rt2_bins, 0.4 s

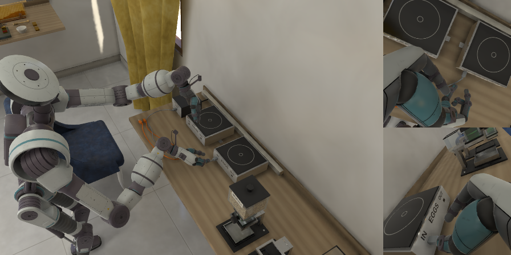R 833 -125 85, 87 10 -48, 12 -99 2, 16, tips 22 33 153, 23 83 155, 9 54 93. L 817 -24 301, -14 -81 -58, -46 -46 76, 14, tips 22 -34 153, 23 -83 154, 9 -55 93. Base. Camera 329 -1290 1561, 24 67 -70, 94 -34 0

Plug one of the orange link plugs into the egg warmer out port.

0 107 150 131 107 108 152 221 128 128 128 128 128 128 128 128 128 93 184 99 147 108 113 235 128 131 129 127 126 129 127 129 129 128 128 128
